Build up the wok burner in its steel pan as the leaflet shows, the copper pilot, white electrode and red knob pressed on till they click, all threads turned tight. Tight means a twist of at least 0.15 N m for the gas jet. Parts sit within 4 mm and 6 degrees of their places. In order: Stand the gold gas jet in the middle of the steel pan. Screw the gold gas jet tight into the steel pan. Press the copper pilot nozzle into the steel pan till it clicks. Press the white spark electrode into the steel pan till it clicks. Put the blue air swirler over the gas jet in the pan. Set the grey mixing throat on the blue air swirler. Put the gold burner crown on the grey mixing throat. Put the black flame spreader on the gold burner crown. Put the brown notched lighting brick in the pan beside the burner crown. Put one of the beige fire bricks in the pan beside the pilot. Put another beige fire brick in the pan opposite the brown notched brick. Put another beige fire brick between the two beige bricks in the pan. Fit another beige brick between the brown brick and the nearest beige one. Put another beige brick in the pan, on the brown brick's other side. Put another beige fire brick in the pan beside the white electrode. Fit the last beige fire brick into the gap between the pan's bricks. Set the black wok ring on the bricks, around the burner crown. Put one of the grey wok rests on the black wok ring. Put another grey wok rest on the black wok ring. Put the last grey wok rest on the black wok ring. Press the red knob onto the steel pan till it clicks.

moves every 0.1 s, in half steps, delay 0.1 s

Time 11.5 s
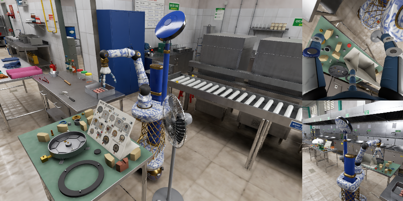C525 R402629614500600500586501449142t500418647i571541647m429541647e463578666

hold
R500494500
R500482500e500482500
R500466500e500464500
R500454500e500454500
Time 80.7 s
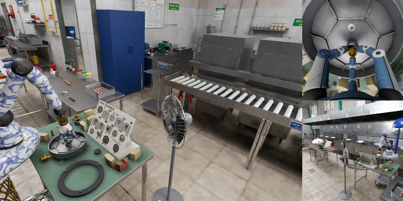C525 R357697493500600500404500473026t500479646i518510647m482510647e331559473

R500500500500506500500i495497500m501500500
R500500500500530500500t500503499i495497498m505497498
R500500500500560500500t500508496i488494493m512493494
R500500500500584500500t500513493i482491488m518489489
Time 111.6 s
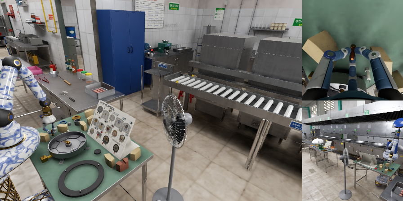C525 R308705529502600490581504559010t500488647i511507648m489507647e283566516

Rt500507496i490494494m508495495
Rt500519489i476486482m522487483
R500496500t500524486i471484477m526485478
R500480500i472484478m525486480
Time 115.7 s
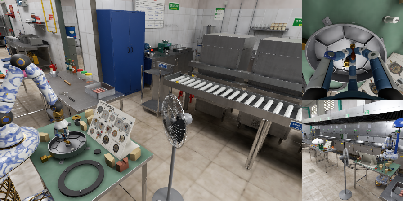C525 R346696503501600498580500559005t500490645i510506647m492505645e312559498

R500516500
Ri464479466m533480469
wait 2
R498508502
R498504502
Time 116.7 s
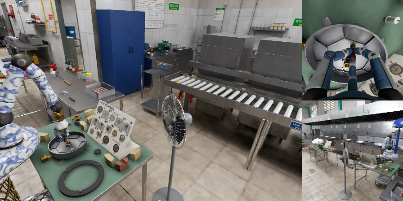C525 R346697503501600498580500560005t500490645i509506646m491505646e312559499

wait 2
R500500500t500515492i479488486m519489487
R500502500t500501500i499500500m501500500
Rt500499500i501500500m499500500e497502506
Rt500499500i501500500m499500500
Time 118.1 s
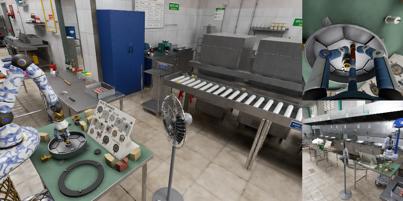C525 R346697503501600498580500559024t500481646i517510646m483510646e312559499

R499466504
R494446519
R491434538t500496500i503501500m497502500
R485446565
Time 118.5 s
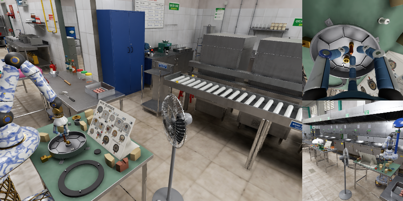C525 R345688505501600499580500560024t500480646i518510646m483510646e306556497

R478468588500500498500
R475492600
R477508596
R484532573500500500500
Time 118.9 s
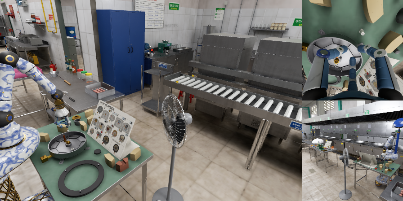C525 R341683523503600498580499559031t500477646i520511646m480512646e296555499

R490550546
R497548521
R501536506
R502518500
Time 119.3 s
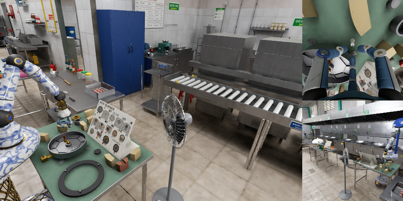C525 R339692532503600497581500559031t500477646i520511646m480512646e296562509

R500506498
hold
hold
hold
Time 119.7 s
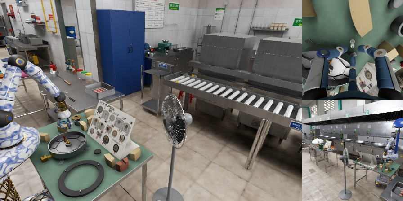C525 R339693532503600498580499559031t500477646i520511646m480512646e297563511

R498524500
R496548501500500498500
R498554500
R500546498t500502500i498499500m502499500
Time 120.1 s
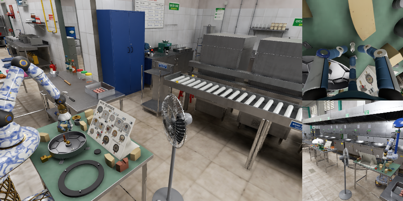C525 R338700532503600498580499559031t500477646i520511646m480512646e299565513

R500528498t500504500i496498500m504498500
R500512500m504498500
Rt500504500i496498500m504498500
Rt500504500i496498500m504497500
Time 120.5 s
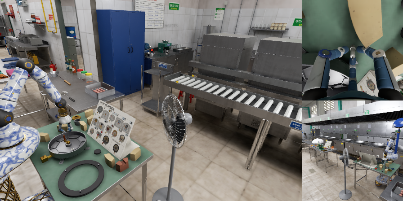C525 R338705532503600498580499559023t500480646i517510646m483510646e303569517

Rt500504500i496498500m504497500
Rt500504500i496498500m504497500
Rt500504500i496498500m504498500
Rt500504500i496498500m504498500
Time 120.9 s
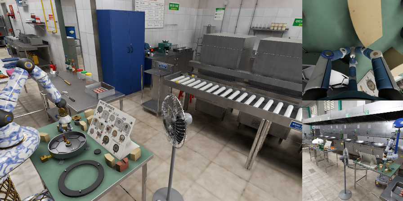C525 R338705532503600498580499559013t500485646i513507647m488507647e303569517

Rt500504500i496497500m505498500
Rt500505497i492495495m508495495
R500498500t500516490i478487484m522487483
R500482500t500526482i467481470m533481470
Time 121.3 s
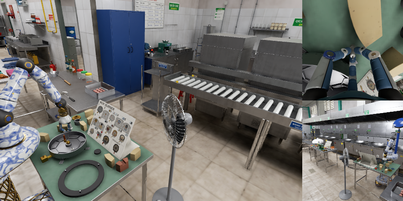C525 R338705532503600498580499559008t500488646i511506647m490506647e303569517

R501460496t500528480i466481468m534481468
R504428487t500527481e462460461
R513406474e460448441
R528406450500500502500t500526482e478448426
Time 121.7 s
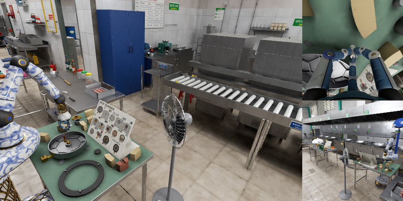C525 R339697531503600498580498559006t500489645i510505646m491506646e299564512

R543422428
R552452410
R559474399
R562490393498500502500
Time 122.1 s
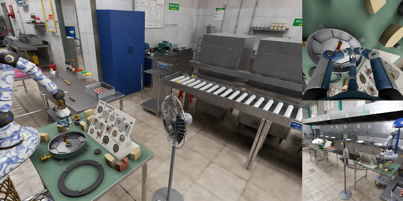C525 R348680515503600499580498559006t500489645i510505646m491506646e298554496

R564498392
R562502395
R559508399
R546530423
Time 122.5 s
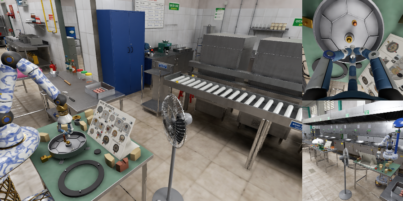C525 R361679493501600500580499559006t500489645i510505645m491506646e307553490

R533550447
R517550474
R507538489500500500500
R500520498
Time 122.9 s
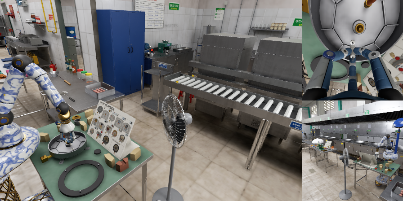C525 R367688483501600499580500559006t500489645i510505645m491506646e320558490

hold
R500500500
hold
hold
hold
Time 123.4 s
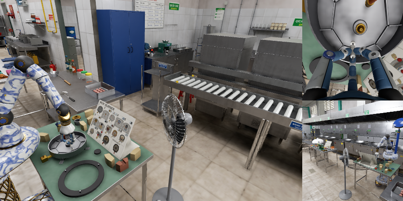C525 R367690483501600499580500559006t500489645i510505645m491506646e322559491

R498508502502500498500
R496516503503500495500i466482469m533480468
R498516500
R502512498
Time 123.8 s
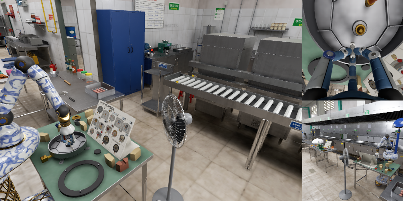C525 R367692483503600501580497559006t500489645i509505645m490505646e323560490

R506508497
R504506499
R500506500
R498506500
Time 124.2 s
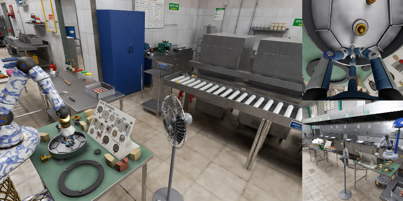C525 R368694483503600501580497559006t500489645i509505645m490505646e326561490

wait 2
R500500500
hold
R500502500
R500508500
R500514500
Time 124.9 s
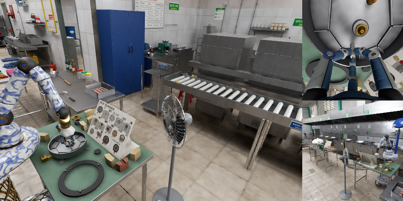C525 R367695483503600501580497559006t500489645i509505645m490505646e326561490

R500518500
R498518500
R500518500
R500516500
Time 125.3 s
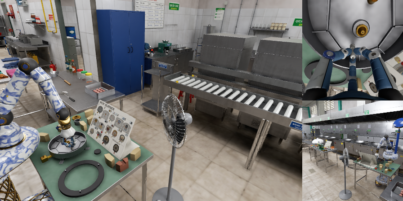C525 R367697483503600501580497559006t500490644i509506645m490506645e328562490

hold
Ri467481470m533481470
hold
R500510500
R500504500e499504510
R500500500
R500496500
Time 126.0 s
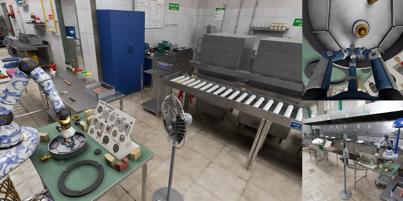C525 R367697483503600501580497559006t500490644i509506645m490506645e328562490

R500496500
R500496500
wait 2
R500498500t500514492i481489487m519489487
R500500500t500501500i499500500m501500500
Rt500499500i501500500m499500500
Rt500499500i501501500m499501500
